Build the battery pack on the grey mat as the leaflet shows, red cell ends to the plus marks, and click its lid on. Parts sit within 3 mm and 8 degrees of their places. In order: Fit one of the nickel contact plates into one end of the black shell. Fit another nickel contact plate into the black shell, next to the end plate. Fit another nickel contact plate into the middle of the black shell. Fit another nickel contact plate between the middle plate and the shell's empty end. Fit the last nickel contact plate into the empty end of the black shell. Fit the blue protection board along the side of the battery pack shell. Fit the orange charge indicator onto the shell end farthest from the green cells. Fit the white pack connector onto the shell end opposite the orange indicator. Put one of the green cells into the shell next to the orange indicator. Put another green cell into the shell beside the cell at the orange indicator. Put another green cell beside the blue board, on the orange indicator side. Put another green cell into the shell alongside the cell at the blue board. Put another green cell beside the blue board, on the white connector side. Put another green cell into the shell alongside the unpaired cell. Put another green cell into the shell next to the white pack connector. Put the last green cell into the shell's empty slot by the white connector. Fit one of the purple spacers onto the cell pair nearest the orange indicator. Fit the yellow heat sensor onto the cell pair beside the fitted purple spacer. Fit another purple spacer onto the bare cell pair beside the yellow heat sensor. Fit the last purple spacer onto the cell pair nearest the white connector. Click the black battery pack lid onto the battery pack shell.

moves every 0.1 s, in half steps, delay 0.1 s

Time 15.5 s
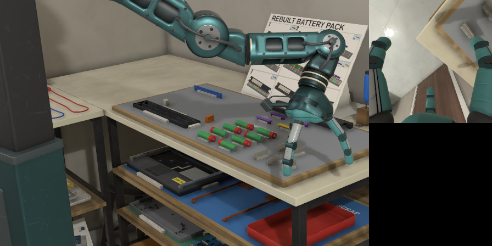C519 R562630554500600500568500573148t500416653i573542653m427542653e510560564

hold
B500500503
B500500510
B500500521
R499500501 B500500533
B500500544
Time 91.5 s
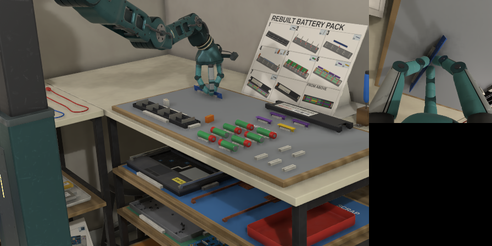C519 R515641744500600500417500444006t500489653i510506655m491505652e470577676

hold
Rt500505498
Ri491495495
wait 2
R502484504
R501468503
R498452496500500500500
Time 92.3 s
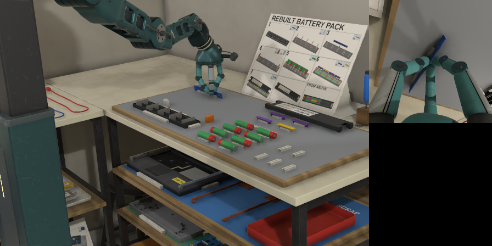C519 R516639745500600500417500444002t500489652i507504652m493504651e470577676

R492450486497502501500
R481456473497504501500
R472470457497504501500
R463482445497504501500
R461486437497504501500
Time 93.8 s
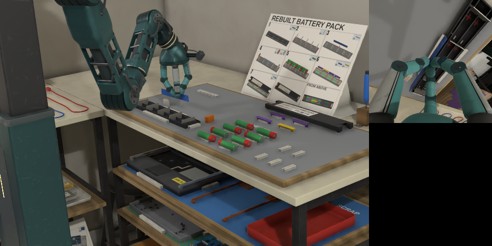C519 R486631697502600498417501444002t500489652i507504652m493504651e449613639

R495522492
hold
hold
hold
R499500497504500500500
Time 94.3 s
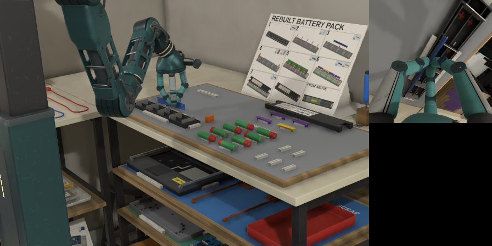C519 R485634696501600498417500444002t500489652i507504652m493504651e448614637

R499502497507498500500
R498506499507498500500
R500508500503500499500
R500510500
R500510500
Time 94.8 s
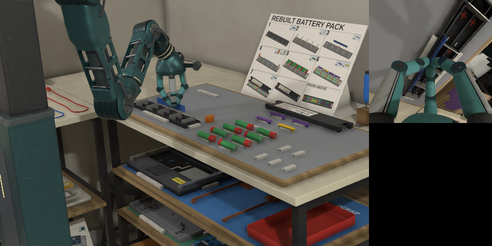C519 R485636695502600501417502444002t500489652i507504652m493504651e447615635

R500508500
hold
hold
hold
R500502500
R499504502
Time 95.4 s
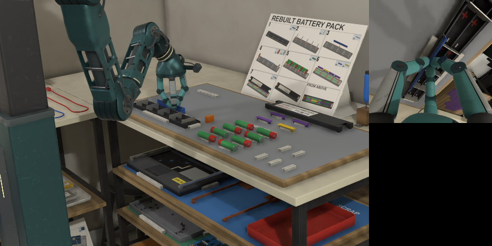C519 R485637695502600501418502444002t500489652i507504652m493504651e447615634

R499506502
R498506503i495497497m503497497
R499506502502500501500
R499506502504500500500
R501506498m503497498
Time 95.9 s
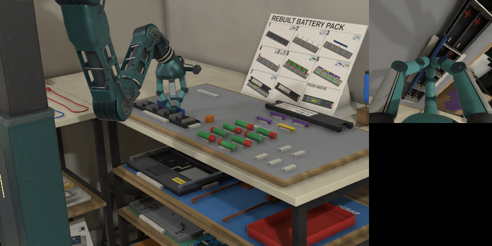C519 R484639696501600503418503444002t500489652i507504652m493504650e446616633

R501506498503500502500
hold
hold
hold
Rt500504498m503498499
Rt500500499i500500499m499501501
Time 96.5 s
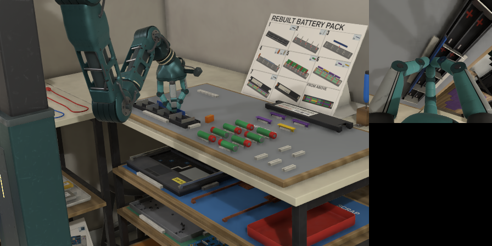C519 R484639696500600504417503444002t500489652i507504652m493504650e446616632

Rt500496500i506503500m494503502
Rt500495500i507504500m493504501
Rt500495500i508504501m494504501
Rt500498500i504502501
hold
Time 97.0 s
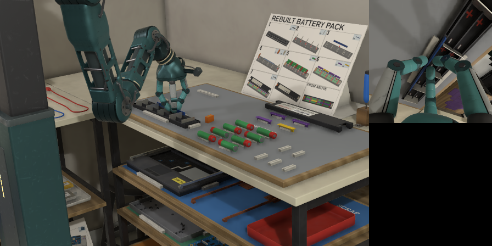C519 R484639696500600504418503444016t500483652i514508652m486508652e446616632

hold
hold
hold
hold
R500496500
R500488500e500488500
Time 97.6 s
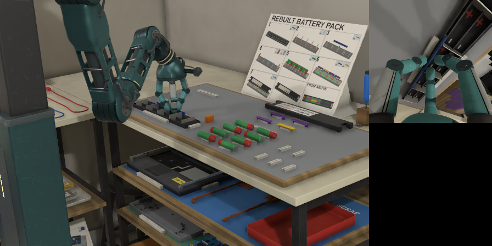C519 R484639696500600504417503444017t500483652i515509653m485509652e446616632

R500474500e500474500
R500462500e500462500
R498452499e501458503
R498446499e502456504
R500452500e501456503
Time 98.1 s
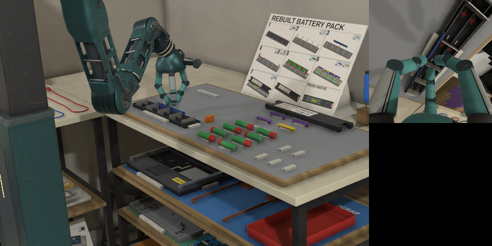C519 R484630696501600504417503444017t500483652i515509653m485509652e446607633

R502456501e500456500
R500456500e500456500
R500454500e500456500
R500456500e500456500
R500458500e500456500
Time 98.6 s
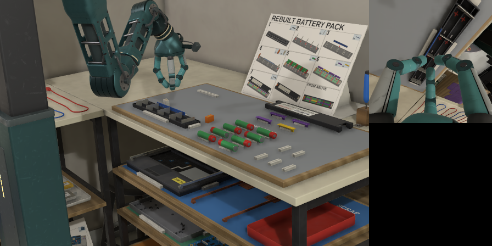C519 R484618696501600504418503444017t500483652i515509653m485509652e446596633

R500460500e499458497
R500458500e500458500
R500458500e500458500
R500458500e500458500
R500462500e499458497
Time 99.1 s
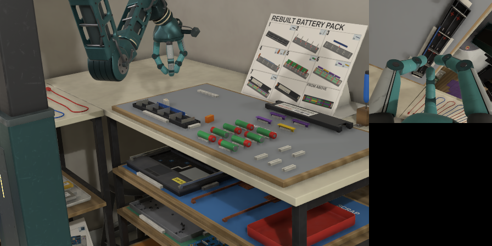C519 R484607696501600504418503444017t500483652i515509653m485509652e446585633

R500468500e497458493
R500480500e497470493
hold
hold
hold
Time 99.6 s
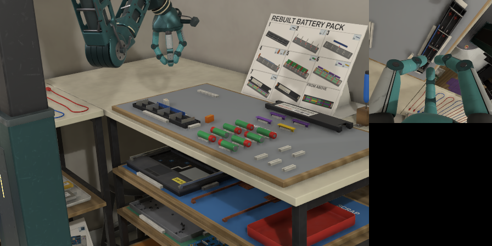C519 R484602696500600504417503444017t500483652i515509653m485509652e446579632

hold
hold
R509494493499510502500t500495500i504502500m496502500
R517490487499522502500t500489500i509505500m491505500
R528500480499538502500t500488500i510506500m490506500
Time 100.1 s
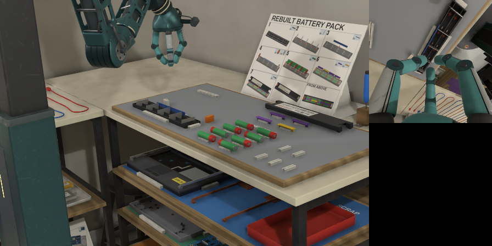C519 R485601695500600504415502447022t500480652i516510653m483510652e447578633

R537516473498550503500
R549534464498564503500
R557546460497574501500
R562558455497580501500
R563564454497582501500
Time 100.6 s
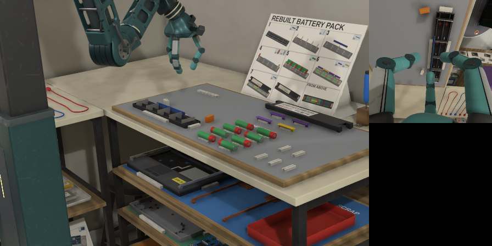C519 R497609687499600503400499498042t500470652i525515653m475515652e450578633

R562570451496580500500
R558574453496576500500
R550572460498566499500
R537564469498552499500
R524552479498532499500
